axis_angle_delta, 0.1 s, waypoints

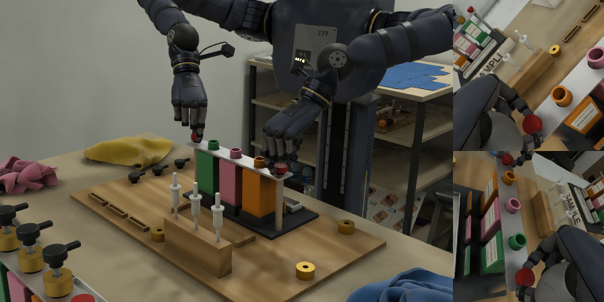R 523 -58 958, 0 0 -100, 67 74 0, 9, tips 12 29 124, 15 63 125, 7 44 63, -10 41 56, -22 41 51. L 566 190 955, 0 0 -100, -91 42 0, 9, tips 16 -31 124, 15 -65 125, 7 -44 63, -10 -41 57, -21 -41 52. Base. Camera 1445 732 1371, -74 -57 -35, -61 79 0

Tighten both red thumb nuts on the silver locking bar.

right position: 0.0 -0.2 0.0; rotation: -0.02 -0.01 -1.00 24.2; gripper: 0.0; thumb: 0.8 3.8 -1.8; index: 0.8 -3.7 -1.9; middle: 0.0 0.1 -0.1; ring: 0.0 0.2 -0.1; little: 0.0 0.1 -0.1
left position: -0.1 -0.1 0.1; rotation: -0.01 0.00 -1.00 22.1; gripper: 0.0; thumb: 0.5 -3.5 -1.7; index: 0.7 3.5 -1.7; middle: 0.0 0.0 0.0; ring: 0.0 -0.1 -0.1; little: 0.0 -0.1 -0.1
base: 0.0 0.0 -0.1
